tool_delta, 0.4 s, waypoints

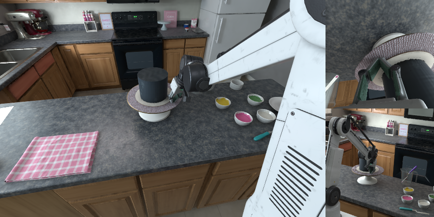R 53 473 623, -23 92 30, -92 -11 -38, 0. Base. Camera 614, 0 65 76, 100 0 0

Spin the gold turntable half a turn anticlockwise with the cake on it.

R432441522484501498501 B500500500
